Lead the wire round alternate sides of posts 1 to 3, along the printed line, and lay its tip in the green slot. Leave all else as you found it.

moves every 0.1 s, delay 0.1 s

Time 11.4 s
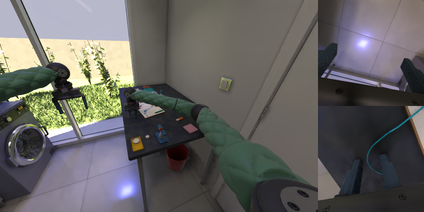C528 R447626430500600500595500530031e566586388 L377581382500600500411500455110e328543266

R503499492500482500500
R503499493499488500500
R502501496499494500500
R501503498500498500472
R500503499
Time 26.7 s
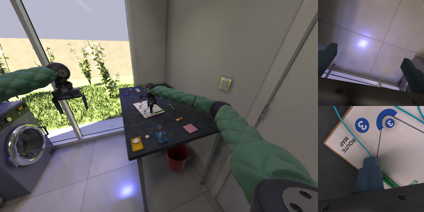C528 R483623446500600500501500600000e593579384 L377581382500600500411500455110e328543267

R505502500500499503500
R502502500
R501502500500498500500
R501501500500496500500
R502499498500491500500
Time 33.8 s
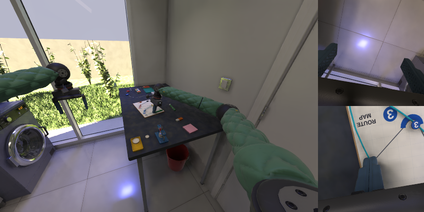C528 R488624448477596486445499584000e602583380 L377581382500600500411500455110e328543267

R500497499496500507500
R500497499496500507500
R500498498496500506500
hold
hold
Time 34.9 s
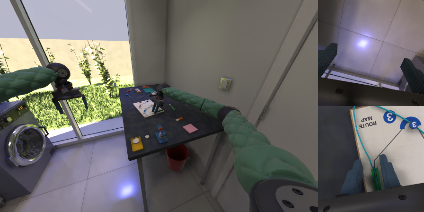C528 R488624448466591479445499584030e604586378 L377581382500600500411500455110e327543267

hold
R500492498
R500482498
R499474498500500499503
R499471498501500498500
R498470498504500494512
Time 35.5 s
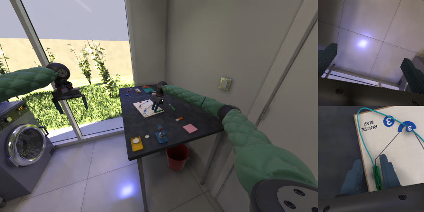C528 R488617447467592479445500584030e604583379 L377581382500600500411500455110e327543266

R498469498507500489500
R497468498510500485512
R498470498511500482500
R498474498511500482506
R498481498509500486500
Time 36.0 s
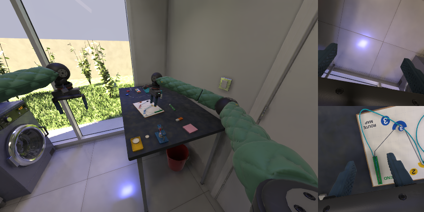C528 R487602447489599493445500584060e599573382 L377581382500600500411500455110e327543267

R499489498506500491500
hold
hold
hold
hold
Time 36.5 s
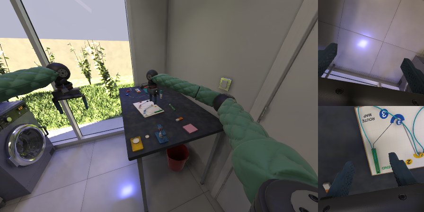C528 R487599447500600500445500584060e595568384 L377581382500600500411500455110e328543267

R500507498500498500488
R500518498500495500470
R501530499500493500500
R501537500500492500478e496513500
R501541499500494500500e495516500
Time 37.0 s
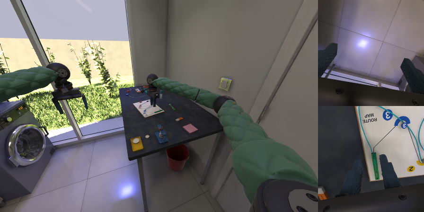C528 R487608447500600500439500580023e596571384 L377581382500600500411500455110e328543267

R500537499500497500500
R500529498
R500519498
R499508498501500500500
hold
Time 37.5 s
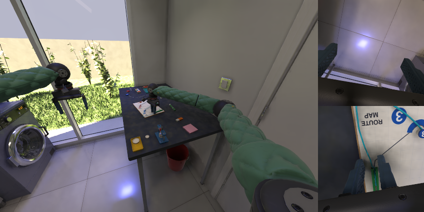C528 R487624447500600500436500577023e597577383 L377581382500600500411500455110e327543266

R500498499
R500498499
hold
hold
R500499499500500500477
hold
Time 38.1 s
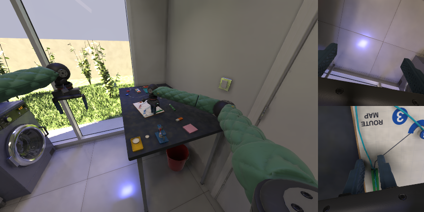C528 R487625447500600500436500577023e597578383 L377581382500600500411500455110e327543267

hold
hold
R499498499500500501500
R499497498502500506500
R500497498505501511500
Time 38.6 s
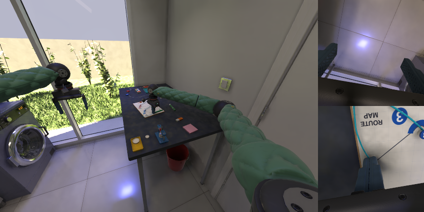C528 R487625447499600500436499577000e597578382 L377581382500600500411500455110e328543267

R501498498507503513500
R500498499509504514500
R499498499511505512500
R499497499512507510500
R498497499511509509500
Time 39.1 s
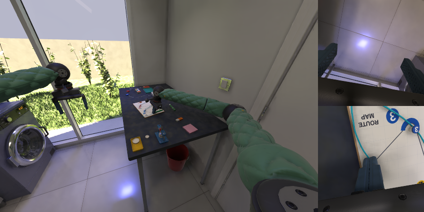C528 R487625447477596516444474578000e609581377 L377581382500600500411500455110e327543267

R499498499509510509500
R498499500506512508500
R499499500503515506500
R498499501501516503500
R498499501501516500500
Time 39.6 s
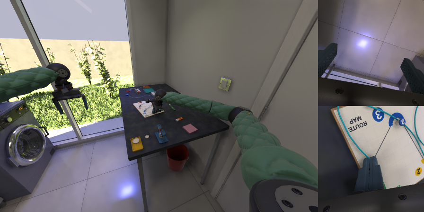C528 R486624448471590533467458584000e616583374 L377581382500600500411500455110e327543267

R497500501500515499500
R498500501500516499500
R498500501500516499500
R498499501500515500500
R498499501500514500500
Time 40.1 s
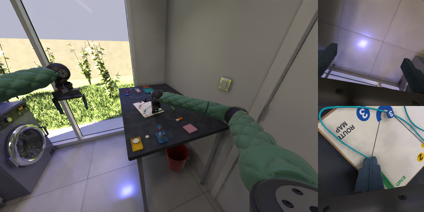C528 R486624449483590540491458590000e612584376 L377581382500600500411500455110e327543267

R499500500500511500500
R499499500500506500500
hold
R499499499
R499499499501500500500
hold
